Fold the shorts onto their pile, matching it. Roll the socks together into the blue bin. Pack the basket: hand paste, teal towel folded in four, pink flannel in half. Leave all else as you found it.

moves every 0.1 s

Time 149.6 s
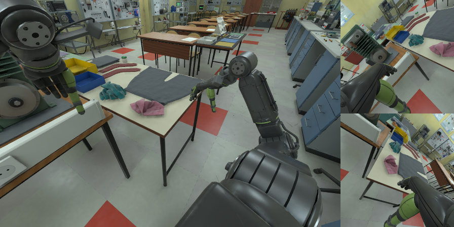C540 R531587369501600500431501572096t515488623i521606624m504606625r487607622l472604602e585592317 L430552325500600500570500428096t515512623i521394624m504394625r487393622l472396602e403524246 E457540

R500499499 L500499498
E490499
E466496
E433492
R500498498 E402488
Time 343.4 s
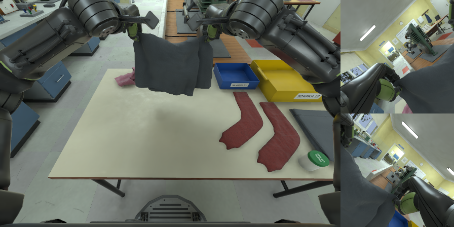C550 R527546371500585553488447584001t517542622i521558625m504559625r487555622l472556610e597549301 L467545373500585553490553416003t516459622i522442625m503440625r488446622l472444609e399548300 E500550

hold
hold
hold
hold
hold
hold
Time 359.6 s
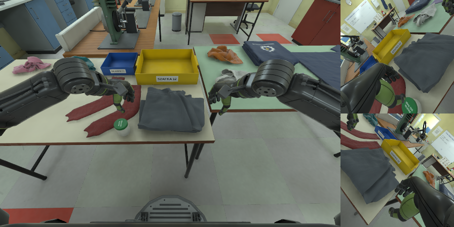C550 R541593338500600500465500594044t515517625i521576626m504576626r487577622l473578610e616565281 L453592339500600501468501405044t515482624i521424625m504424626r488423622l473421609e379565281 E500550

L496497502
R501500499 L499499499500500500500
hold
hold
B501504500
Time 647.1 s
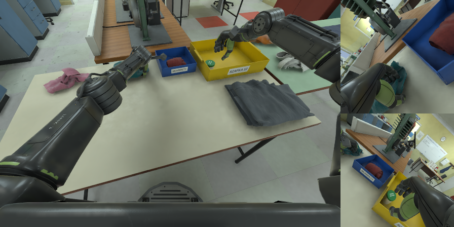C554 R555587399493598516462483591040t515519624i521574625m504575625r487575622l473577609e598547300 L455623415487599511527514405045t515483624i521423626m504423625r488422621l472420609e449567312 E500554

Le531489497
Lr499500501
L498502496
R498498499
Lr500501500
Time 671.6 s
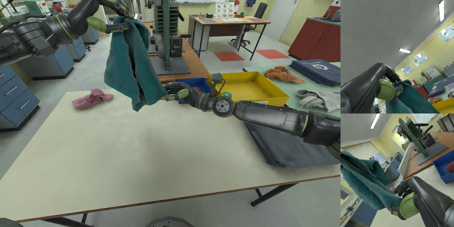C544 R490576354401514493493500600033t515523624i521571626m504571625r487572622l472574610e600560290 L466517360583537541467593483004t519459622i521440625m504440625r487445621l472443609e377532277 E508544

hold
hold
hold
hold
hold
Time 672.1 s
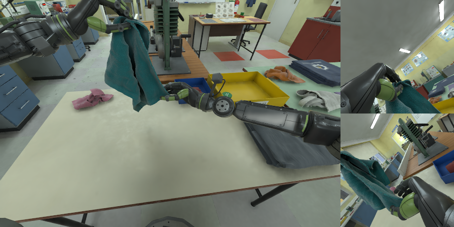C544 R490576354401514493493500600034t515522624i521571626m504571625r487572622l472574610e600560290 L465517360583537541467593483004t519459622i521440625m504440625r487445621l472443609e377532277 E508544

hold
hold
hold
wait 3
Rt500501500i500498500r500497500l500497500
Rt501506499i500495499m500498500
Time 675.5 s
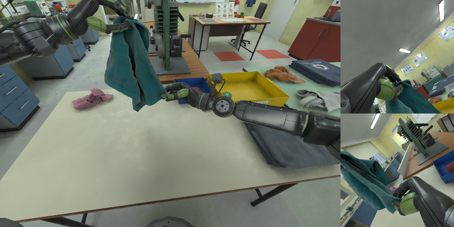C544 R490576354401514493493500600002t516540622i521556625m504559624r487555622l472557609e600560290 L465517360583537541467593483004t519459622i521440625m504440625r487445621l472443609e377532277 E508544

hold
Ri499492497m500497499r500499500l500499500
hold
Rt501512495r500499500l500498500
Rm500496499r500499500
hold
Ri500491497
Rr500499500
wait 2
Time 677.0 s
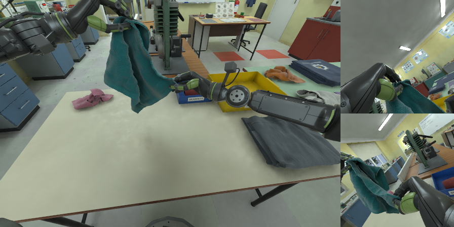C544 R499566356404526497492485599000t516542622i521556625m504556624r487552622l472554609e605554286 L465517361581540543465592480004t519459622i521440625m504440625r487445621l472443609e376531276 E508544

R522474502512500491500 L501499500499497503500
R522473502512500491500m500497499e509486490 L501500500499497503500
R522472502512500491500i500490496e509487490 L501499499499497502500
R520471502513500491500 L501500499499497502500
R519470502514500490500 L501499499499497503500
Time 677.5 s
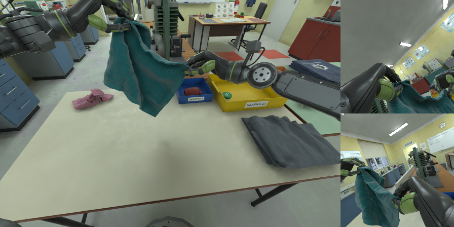C544 R511552358410542505488464592000t517542623i521556625m504555625r487551622l472553609e610548281 L465518361576545547462589476004t519460622i521440625m504440625r487445621l472443609e376529275 E508544

R516471502513500490500 L502501500499497503500
R513469502513500490500t500513495 L502500500499497503500
R510469502514500490500 L501501500499497503500
R507469501514501490500 L501501500499496502500
R504469500514503492500t500513495 L501501500498496503500
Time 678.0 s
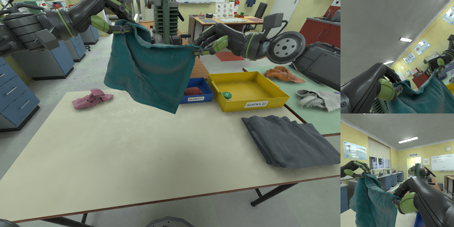C544 R517537360419556518480445581000t517542623i521556625m504555625r487551622l472553609e611541278 L465520362571549550460587471005t519460622i521440625m504440625r487445622l472443609e377527274 E508544

R501470500513505493500 L501501500498496503500
R500478500510505496500m500497498e497471493 L502500499498497502500
R499485499507504498500t500513495e497475493 L502500499498498502500
R500489500505504499500i499489496e496477493 L502500499
R500489500505504499500e496479493 L502500500499499501500
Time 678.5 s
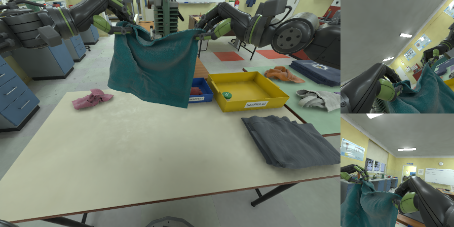C544 R517527362425557534483434573000t517542623i521556625m504555624r487551622l472553609e610527275 L466521363567554552458584467005t518460622i521441625m504440625r487445622l472443609e378523273 E508544

R500489500505504499500e495481494 L502500500499498501500
R499488498505503499500l500499500e497491498 L503500499499498502500
R498484498507504498500e502513506 L504501499499498502500
R500480500509507498500e502524512 L504501500498497502500
R501478502510508498500e500522512 L505503500498496503500
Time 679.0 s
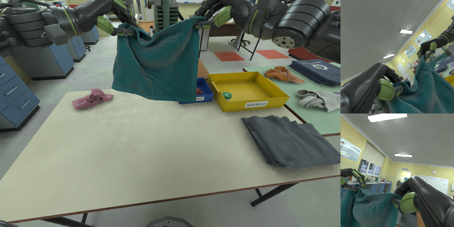C544 R516519363430554547487425565000t517542623i521557626m504554624r487551622l472553609e609528275 L467522364563557553457582462005t518460622i521441625m504440625r487445622l472443609e379521272 E508544

R499473502512509498500e496515512 L507503500498496503500
R497471501514510497500e492510513 L508504500497496503500
R496470501514510497500e490507513 L508505500497496503500
R495471502513509497500 L509504500497496503500
R495472503513509497500 L509505501497496503500
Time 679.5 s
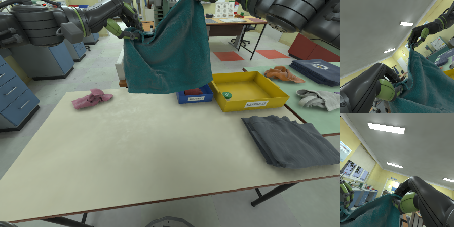C544 R515504365443543570492412547000t517543623i521557626m504554624r487551622l472553609e605532282 L471525365555563554456577454005t518460623i521441625m504440625r487444622l472443609e382515273 E508544

R494474503513509497500 L510505501498496504500t499487495
R493474502512509497500 L510506500498496504500
R493474502512509498500 L510505500498496503500
R492475502512508498500 L509505500498496502500
R492477502511508498500e483493510 L509505500498497502500
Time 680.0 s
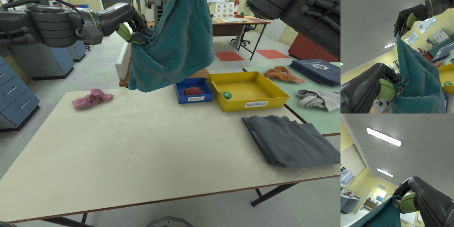C544 R511490368458528586493404528000t517543623i522557626m504554624r487551622l472553609e597532289 L475529366548568555456573448005t518461623i521441625m504440625r487444622l472443609e387510275 E508544

R492478502510508498500 L509505500498497503500
R493481501508506498500 L507504500498497503500
R497489500 L504503500
R501494498502501500500r500499500
hold
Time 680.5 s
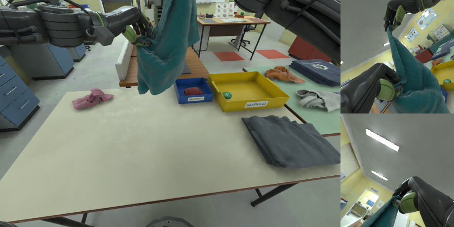C544 R508484369465521591493402519000t517542623i522556626m504554624r487551622l472553609e591529291 L478530366544571555455571445006t518461623i521441625m504439625r487444622l472443609e390507276 E508544

R502498498
L500501499
hold
hold
hold
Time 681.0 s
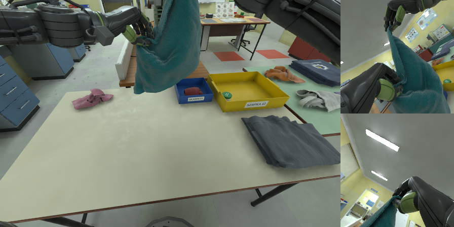C544 R508484369465521591493402519000t517542623i522556626m504554624r487550622l472553609e591529292 L478530366544571555455571445006t518461623i521441625m504439625r487444622l472443609e390507276 E508544

hold
hold
hold
hold
hold
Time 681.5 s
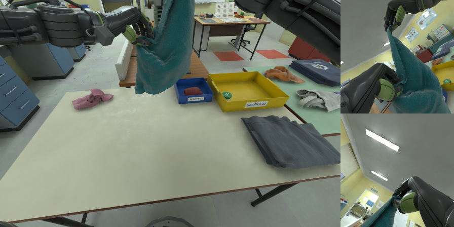C544 R508484369465521591493402519000t517542623i522556626m504554624r487550622l472553609e591529291 L478530366544571555455571445006t518461623i521441625m504439625r487444622l472443609e390507276 E508544

hold
hold
hold
hold
hold
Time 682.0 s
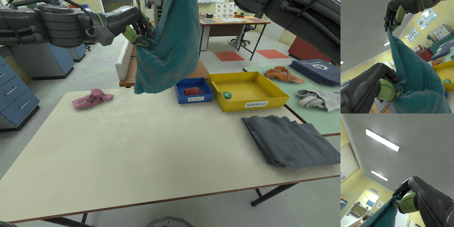C544 R508484369465521591493402519000t517542623i522556626m504554624r487550622l472553609e591529291 L478530366544571555455571445006t518461623i521441625m504439625r487444622l472443609e390507276 E508544

hold
hold
hold
L501498499500500500500
hold
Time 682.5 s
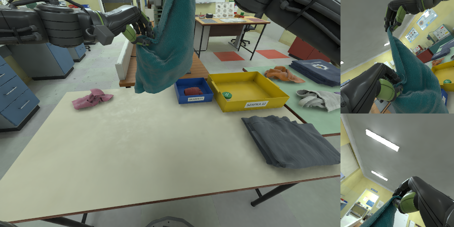C544 R508484369465520591493402519000t517542623i522556626m504554624r487550622l472553609e591529291 L478530366545570555455571446006t518461623i521441625m504439625r487444622l472443609e390507276 E508544

hold
hold
hold
L500501499t499488495i499508497
Lt498496499i500503499m500502500r500497500l500496500
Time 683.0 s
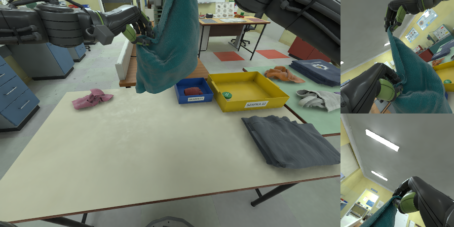C544 R508484369465520591493402519000t517542623i522556626m504554624r487550622l472553609e591529291 L478530366545570555455571446006t518461623i521441625m504439625r487444622l472443609e390507276 E508544

Lt498505501i500498500m500499500r501493500l500493500
Lt497508501i500496500m500498500r501492500l501493500
Lt497508501i500496500m500498499l500494500
L501499498t498507501i500496501l500497500
Lt499503500i500498500
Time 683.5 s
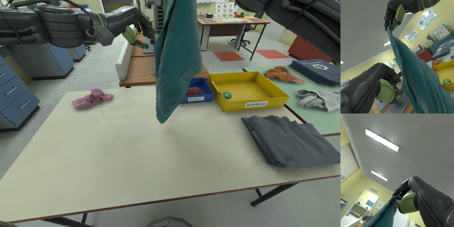C544 R508484369465520591493402519000t517542623i522556626m504554624r487550622l472553609e591529291 L478531366544571555455571445020t515471625i521436626m504436625r488436622l472434609e390507276 E508544

Lt500501500i500500501
Lt500503500i500497500m500496501r500496500l500496500
hold
Lm500497500
hold
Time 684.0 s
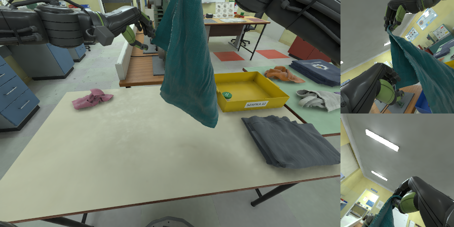C544 R508484369465520591493402519000t517542623i522556626m504554624r487550622l472553609e591529291 L478530366544571555455571445026t514474625i521433626m504433625r488432622l472431609e390507276 E508544

Lt501504500i500496500m500496500r500496500l500495500
hold
hold
hold
Lt500501500
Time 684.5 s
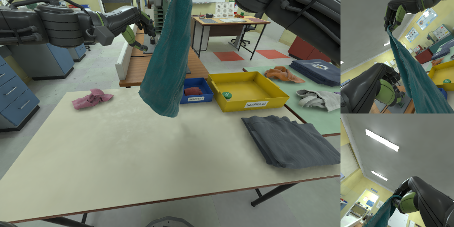C544 R508484369465520591493402519000t517542623i522556626m504554624r487550622l472553609e591529291 L478530366544571555455571445033t515477625i521429626m504429625r488428622l472426609e390507276 E508544

hold
hold
hold
hold
hold
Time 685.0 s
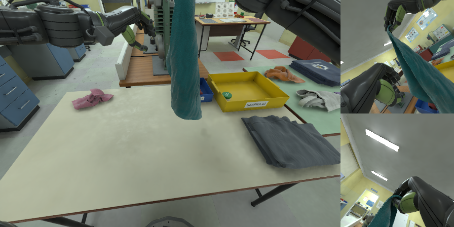C544 R508484369465520591493402519000t517542623i522556626m504554624r487550622l472553609e591529291 L478530366544571555455571445034t515478625i521429626m504429626r488428622l472426609e390507276 E508544

hold
hold
L502498499
hold
L501499498
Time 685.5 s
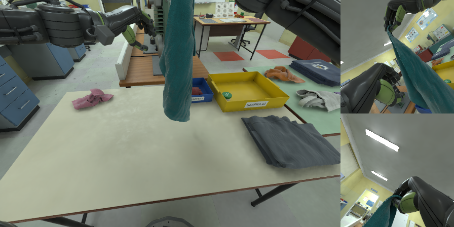C544 R508484369465520591493402519000t517542623i522556626m504554624r487550622l472553609e591529291 L478530366544571555455571445034t515478625i521429626m504429626r488428622l472426609e390507276 E508544

hold
hold
hold
hold
hold
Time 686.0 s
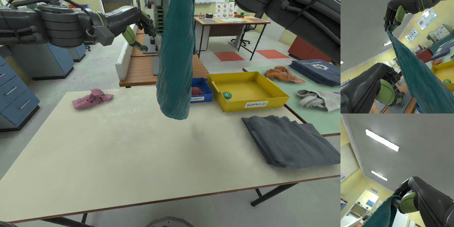C544 R508484369465520591493402519000t517542623i522556626m504554624r487550622l472553609e591529291 L478530366544571555455571445034t515478625i521429626m504429626r488428622l472426609e390507276 E508544

L497501498497500500500t500503500i500497500m500497500r500497500l500497500
L492503497495500500500t500508500i500492500m500492500r500492500l500492500
L490503497495499499500i500492500e498498494
L490503497495498499500e494504497
L490504497494499499500e493506497
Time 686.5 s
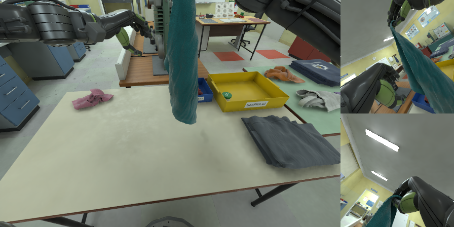C544 R508484369465520591493402519000t517542623i522556626m504554624r487550622l472553609e591529292 L473533365545575549457566439049t515485625i521421626m504421626r488421622l472418609e389506273 E508544

L489504497494499499500e493506497
L488505497493499499500e492508497
L489505496493499500500
L488506495492499499500
L482510495488498498500e481532505
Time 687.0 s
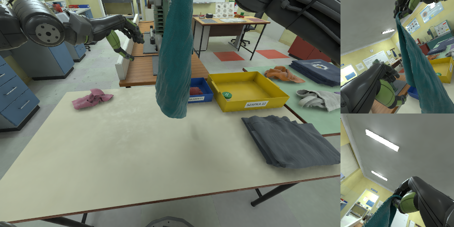C544 R508484369465520591493402519000t517542623i522556626m504554624r487550622l472553609e591529292 L467537363546580539460557429050t515486625i521421626m504421626r488420622l472418609e384512272 E508544

L478515495485498498500t500505500i500495500m500495500r500495500l500495500e481536505
L478518495484498498500e485532504
L480519496484498496500e488529503
L481520497486498491500e488529499
L482524496488499488500
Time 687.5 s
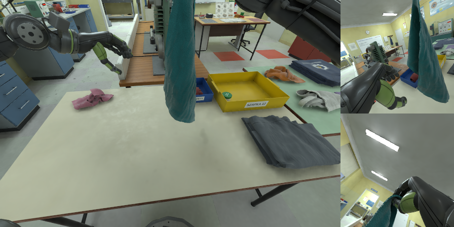C544 R508484369465521591493402519000t517542623i522556626m504554624r487550622l472553609e591529291 L455548360554582517467539414059t515490625i521416626m504416626r488416622l472413609e375530273 E508544

L482526496489499486500
L482527497489499486500
L484528497489499486500
L487529497489499487500
L488529498489498487500
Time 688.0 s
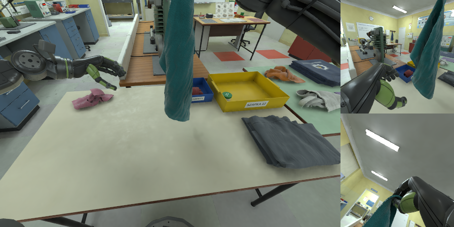C544 R509484369465520591493402519000t517542623i522556626m504554624r487550622l472553609e591529291 L447563359574567502477528407059t515490625i521416626m504416626r488416622l472413609e371543269 E508544

L490530498489498487500
L492529498490499488500
L493529498491499489500
L495528498492499490500
L496523498493499491500
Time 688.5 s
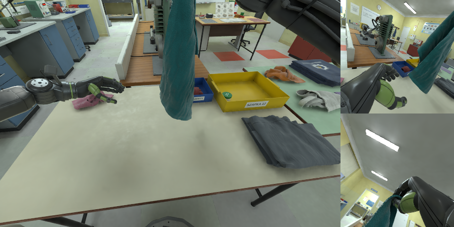C544 R509484369465521591493402519000t517542623i522556626m504554624r487550622l472553609e591529291 L443578358587549494484515402059t515490625i521416626m504416626r488416622l472413609e370550268 E508544

L499512498
L501502499499500499500
hold
hold
hold
